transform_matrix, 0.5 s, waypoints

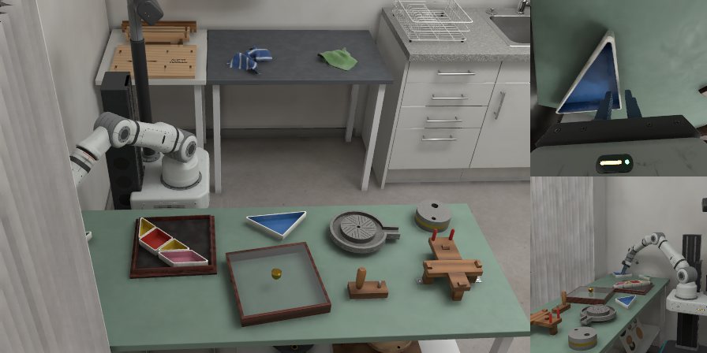R -265 -623 44, 25 -34 -90, 80 60 0, 22. Base. Camera 211 -1860 1419, 8 79 -61, 100 -7 3
matrix: -0.540 0.803 0.254 -0.265 0.726 0.596 -0.342 -0.623 -0.426 0.000 -0.905 0.044; gripper: 0.022
base: 0.000 0.000 0.000

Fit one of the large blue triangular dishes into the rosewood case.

matrix: -0.539 0.803 0.254 -0.260 0.726 0.596 -0.343 -0.629 -0.427 -0.001 -0.904 0.028
